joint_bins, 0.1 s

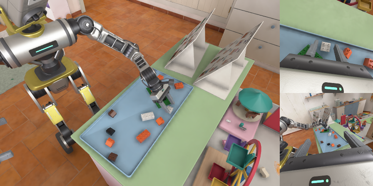R joints 44 48 -5 89 -53 89 -51, 456 -239 343, 11 98 -17, 99 -10 3, 110. L joints 26 44 -24 98 -155 73 41, 555 364 44, 61 18 -77, 29 -96 0, 52. Torso joints 321. Base. Camera 856 -93 774, -49 42 -76, 65 76 0

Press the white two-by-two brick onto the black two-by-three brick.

128 128 128 128 128 128 128 255 127 127 127 127 127 126 129 121 128 128 128 128
